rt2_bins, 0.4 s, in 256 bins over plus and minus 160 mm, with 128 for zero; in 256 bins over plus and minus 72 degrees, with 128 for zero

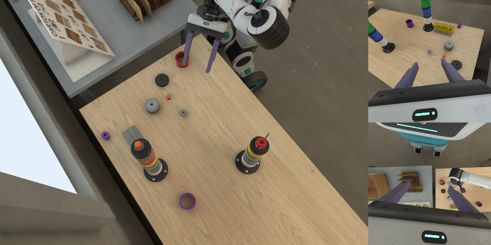R 300 53 482, 0 0 -100, 0 100 0, 128. L 399 320 144, 51 50 -70, 70 -72 0, 78. Base. Camera 632 824 1132, -10 -31 -94, -91 41 -4

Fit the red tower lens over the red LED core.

0 128 128 128 128 128 128 0 127 59 98 128 128 117 100 128 128 128
